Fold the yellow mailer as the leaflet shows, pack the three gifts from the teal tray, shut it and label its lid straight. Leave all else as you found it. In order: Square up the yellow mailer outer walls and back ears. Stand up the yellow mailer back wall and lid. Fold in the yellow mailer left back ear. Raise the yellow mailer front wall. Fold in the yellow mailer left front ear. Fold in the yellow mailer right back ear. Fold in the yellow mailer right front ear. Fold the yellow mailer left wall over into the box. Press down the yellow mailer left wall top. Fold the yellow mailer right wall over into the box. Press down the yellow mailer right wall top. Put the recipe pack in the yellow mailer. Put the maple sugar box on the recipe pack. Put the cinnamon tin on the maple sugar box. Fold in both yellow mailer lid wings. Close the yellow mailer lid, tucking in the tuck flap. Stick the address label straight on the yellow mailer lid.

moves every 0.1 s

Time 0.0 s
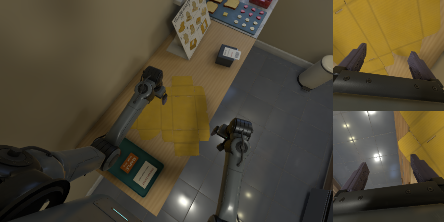C569 R575706290500600500416500554094e547650204 L490699345500600500416500554094e445651266 E533569

hold
B501499502
B502496507
B505492513
B507488520
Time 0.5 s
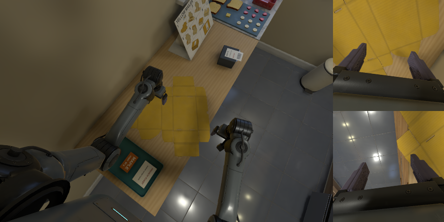C569 R575706290500600500416500554094e547650204 L489699345500600500416500554094e445651266 E533569

B510485527
B512481534
B515478540
B517475545
B519472551
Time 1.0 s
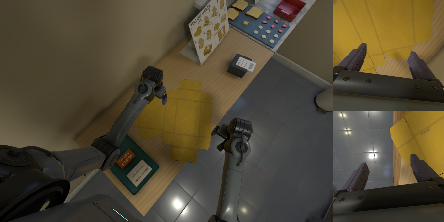C569 R575706290500600500416500554094e547650204 L490699345500600500416500554094e445651266 E533569

B521469556
B523466561
B525464565
B527462569
B529460573
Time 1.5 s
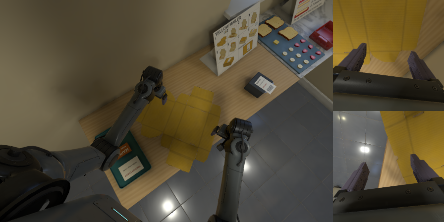C569 R575706290500600500416500554094e544650203 L489699345500600500416500554094e444651267 E533569

B530458576
B530457579
B531456581
B532455582
B533455582
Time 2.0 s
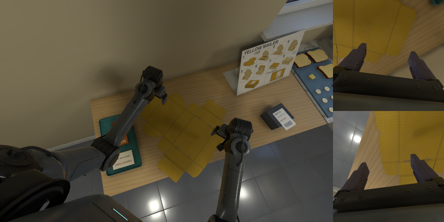C569 R575706290500600500416500554094e544650202 L490699345500600500416500554094e444651268 E533569

B533455583
B532455583
B532455583
B532456581
B531457579
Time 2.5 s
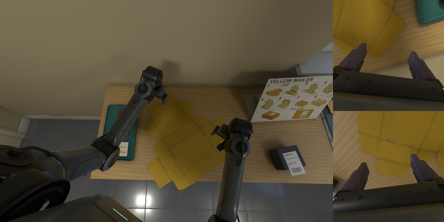C569 R575706290500600500416500554094e544650202 L490699345500600500416500554094e444651267 E533569

B530458577
B528460574
B527462570
B526464566
B524465562
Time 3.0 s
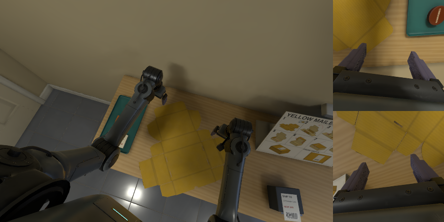C569 R575706290500600500416500554094e547650204 L490699345500600500416500554094e445651266 E533569

B521468558
B519471553
B518474547
B516477541
B513480535
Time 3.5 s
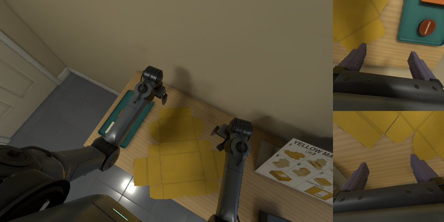C569 R575706290500600500416500554094e546650203 L490699345500600500416500554094e445651267 E533569

B510484529
B508488522
B505491515
B503495509
hold
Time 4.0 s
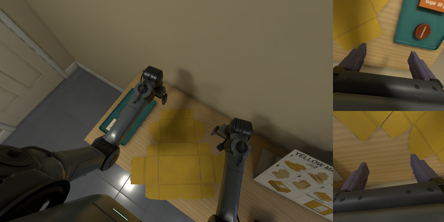C569 R575706290500600500416500554094e547650204 L490699345500600500416500554094e445651266 E533569

hold
hold
hold
hold
E499500
E486500
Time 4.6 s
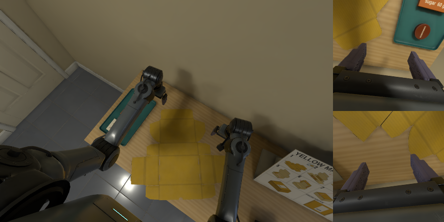C569 R575706291500600500416500554094e547650204 L489699345500600500416500554094e445651266 E532569

E458499
E426499
E403498
E398498
E413498
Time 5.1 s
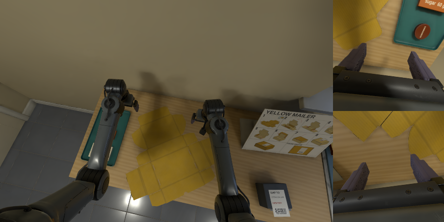C569 R547706315500600500401500514094e557650225 L447699330500600500401500514094e439651240 E508569

E445499
hold
hold
hold
hold
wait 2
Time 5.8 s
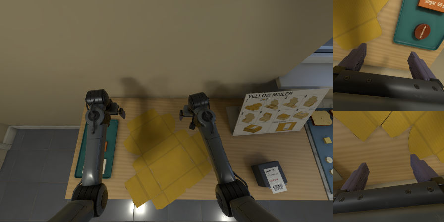C569 R536706321500600500400500500094e559650233 L435699321500600500400500500094e440651231 E500569

R502500497503495501460 L506500481503495501460
R504500495505491502460 L512501462505491502460
R506502490506489502460 L515504452506489502460
R505501494507489502500 L514503456507489502500
R505501495507489501460 L513504456506489501460
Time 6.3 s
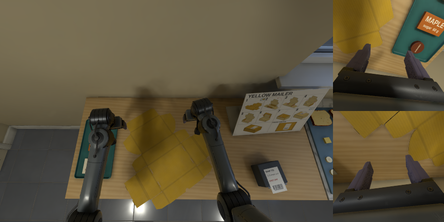C569 R538706318497600508401498487074e560652225 L440699306497600508401498487077e436654208 E500569

R505502494506489501460 L513505455506490501460
R505502494506489502460 L514506456506490502460
R504502494506490503462 L513506457506489502460
R504502494506490502500 L513507457506489502500
R504503494506490502500 L514508458506490501500
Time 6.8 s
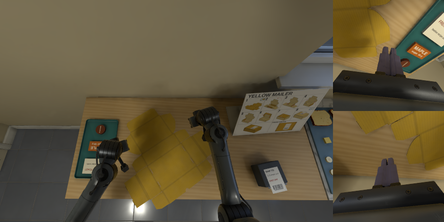C569 R541707315491598518406497467002e560654215 L447702281490598519406497466005e413646188 E500569

R504503495506491502500 L512508464505491501500
R503502496505492501500 L510506471504493501500
R503501498504493501500 L509506475504493500500
R502502497503494501500 L509506476504494500500e466478548
R502502497503495501500 L508506477503494501500e474479554
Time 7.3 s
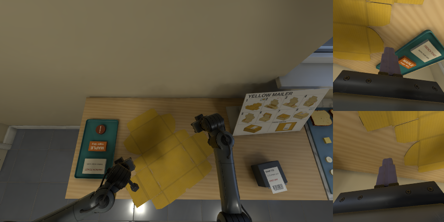C569 R542708312484595525413499451000e558654209 L453707261485595526413499451000e386633207 E500569

R502502498503495501500 L507506479502494501500e486483554
R503502497503495501500 L508506478502495500500
R502501497502496501500 L505504485501497500500
hold
L502500499500500500500
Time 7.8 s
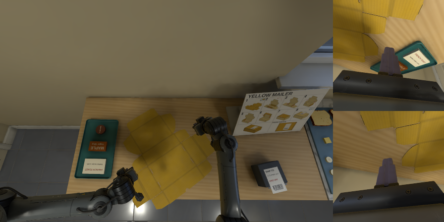C569 R543709311481594528417500445000e556654207 L455709253481594528417500444000e383627227 E500569

hold
hold
hold
hold
R500502500 L500501501
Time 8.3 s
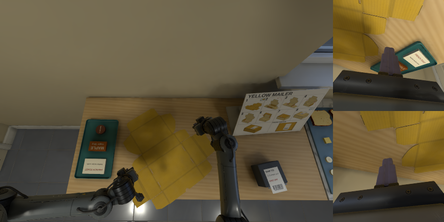C569 R543709311481594528417500445000e556654207 L455709253481594529417500445000e383627228 E500569

R500507500e502507500 L500506500e499506499
R500512500e501514500 L500512500e499513500
R500513500e500515499 L500513500e500514500
R499507501e499509499 L500508500e500508500
Re500503499
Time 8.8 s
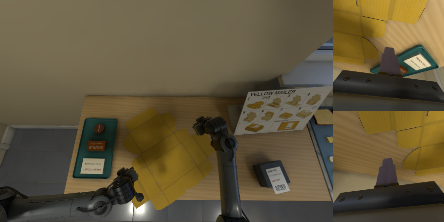C569 R543709311481594528417500445000e556654207 L455709253481594529417500445000e383627228 E500569

R500500500
hold
hold
R499504500 L500504500
R497523498 L499523499
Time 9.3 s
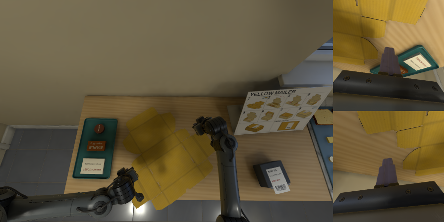C569 R543709311481594528417500445000e557654207 L455709253481594529417500445000e383627227 E500569

R495543497 L498542498
R494548495 L499548498
R494543497501500500500 L498543499
R497531499 L499530500
R500520499 L500518500500500500500
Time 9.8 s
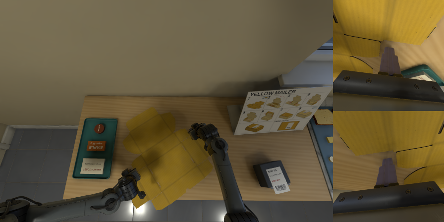C569 R540731310481594528417500445000e564654209 L454731252481594529417500445000e389635219 E500569

R500509500 L500509500
L500505500
hold
hold
R499504496 L506503499
R499503493 L511500498500501500500
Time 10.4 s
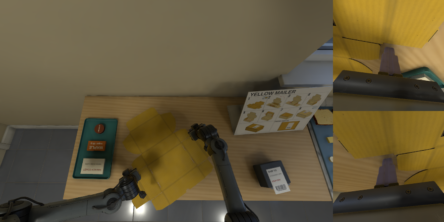C569 R541732310481594529417500445000e565654209 L454732252480594528417499444000e391636219 E500569

R498502490500500500500 L512500498500503499500
R498501487 L506500498500504499500
R501500486499502500500 L499500498500505500500
R506500485499504500500 L499500499500507500500
R510501483500506500500 L499500500500508500500
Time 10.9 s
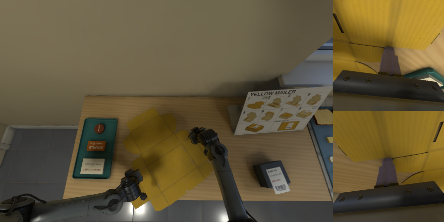C569 R541732305482594529416500447000e565654203 L457732252483594530413500450000e391636221 E500569

R511502480500507500500 L500500500500508500500e495495507
R512502477500507500500 L501500500500508500500
R514501476500508500500 L502500501500509500500
R515501473500509500500 L503500500500509500500
R515502471499509500500e499493471 L503500500500510500500
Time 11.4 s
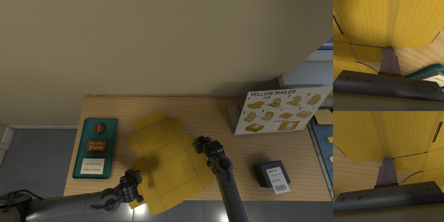C569 R548732292486594533408500461000e567652189 L458732252488594533406500467000e389634225 E500569

R514502470499509499500e498491471 L504500501500510500500
R513501469500510499500e500490471 L504500501499510500500
R513501468500510500500 L506500500500509500500
R513501468500509500500 L507500500500509499500
R512501468499509500500 L507500500500509499500
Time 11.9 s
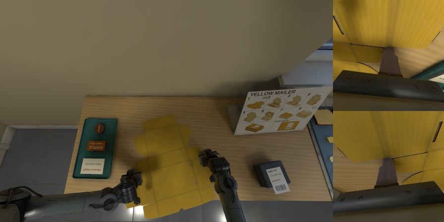C569 R556732275493594534403501478000e566646173 L460732253494594534401499485000e388632227 E500569

R510502468500509500500 L507500500500508500500
R509501470500509500500 L507500500500507500500
R508501470500508501500 L507500500500507499500
R506501473500507501500 L506500499500506499500
R506501475499507500500 L506500499500505499500
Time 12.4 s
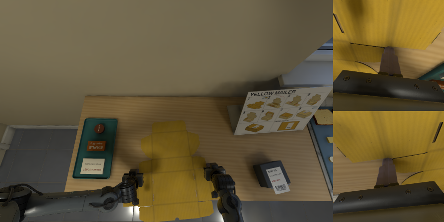C569 R561732259498594535400500494000e564639160 L463732253499594534400499498000e389632229 E500569

R505501479499506500500
R503501484500505500500 L501500500500501500500
R502501490
hold
hold
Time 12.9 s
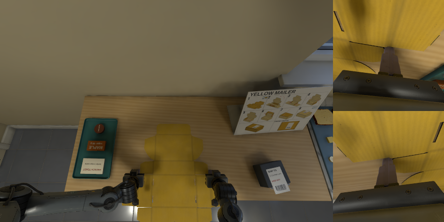C569 R563732252501594535400501501000e563635155 L464732253500594534400500501000e389632230 E500569

hold
hold
R505489505 L496488504
R506478506500500500540 L493478510500500499500e484486501
R490478492500500500540 L495481522498501493500e480482496
R471484474500500500540 L499489529496502486500e481483493
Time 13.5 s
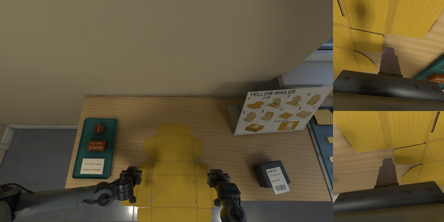C569 R563725251501594534400501501000e563632152 L463726258505594533400504502000e383627229 E500569

R462491465500500500540 L500493529494503483500e484484498
R461495464500500500540 L502493531494503483500e489485506
R461497465500500500540 L504492533494503483500
R461500465500500500540e479477485 L504492532494503483500
R460502465500500500540e488482488 L504493531494503483500
